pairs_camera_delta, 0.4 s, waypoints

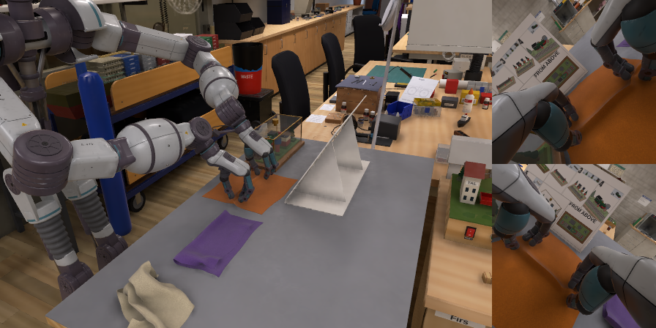R -29 101 1251, 5 88 47, 96 8 -25, 14, tips 21 38 154, 30 70 155, 6 75 154. L 58 30 1388, 15 83 53, -82 -20 54, 19, tips 21 -38 153, 30 -80 155, 6 -74 155. Base. Camera 1506, -3 -90 -44

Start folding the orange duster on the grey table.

R: position x=+0 y=+4 z=+1 rotation rx=+0.1 ry=+0.0 rz=+0.1 grip=-14 thumb thumb_x=+0 thumb_y=+9 thumb_z=-1 index index_x=+0 index_y=-8 index_z=-1 middle middle_x=+0 middle_y=-6 middle_z=+0 | L: position x=+0 y=+4 z=+3 rotation rx=+0.3 ry=-0.1 rz=+0.2 grip=-13 thumb thumb_x=+0 thumb_y=-6 thumb_z=+0 index index_x=+0 index_y=+8 index_z=+0 middle middle_x=+0 middle_y=+8 middle_z=+0 | base forward=+0 left=+0 turn_left=+0.0
